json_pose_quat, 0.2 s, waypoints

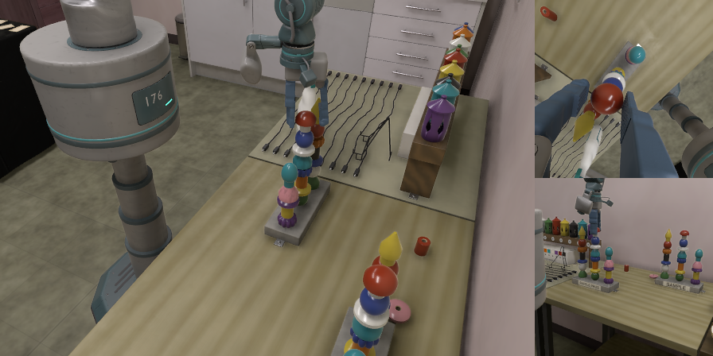R 528 29 275, 0 0 -100, -91 -41 -1, 54. Base. Camera 829 -688 731, -36 69 -62, 89 46 0
{"arm": {"position": [0.528, 0.029, 0.275], "rotation": [0.003, -0.840, 0.542, -0.001], "gripper": 0.054}, "base": [0.000, 0.000, 0.000]}

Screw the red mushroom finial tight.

{"arm": {"position": [0.535, 0.020, 0.275], "rotation": [0.000, -0.944, 0.331, 0.003], "gripper": 0.053}, "base": [0.000, -0.001, 0.000]}
